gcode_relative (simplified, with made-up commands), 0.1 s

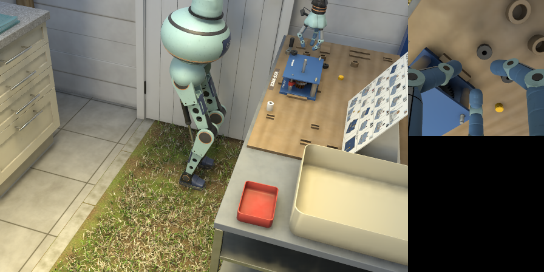R 469 -59 954, -1 0 -100, 96 28 -1, 40, tips 0 -28 147, 25 14 147, -24 14 146. Base. Camera 460 -1946 1755, -18 79 -59, 96 27 8

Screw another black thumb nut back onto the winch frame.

G91 G1 X2.5 Y3.4 Z-6.6 A0.0 B0.0 C10.4 S40.0
